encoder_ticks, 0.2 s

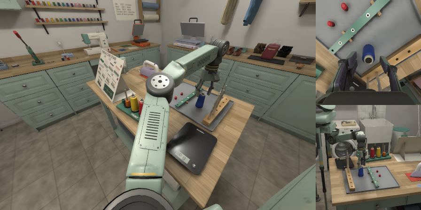R joints 24 110 89 54 74 103 121, 618 -507 1000, 0 0 -100, -34 -94 0, 62. Torso joints 616. Base. Head -24 40. Camera 234 -34 1355, 70 -31 -64, -40 -91 0
2321,3299,3060,2658,2895,3214,3420,62,616,0,0,2048,1777,2502

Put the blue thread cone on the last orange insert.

2299,3268,3069,2710,2906,3176,3397,62,616,0,0,2048,1778,2502
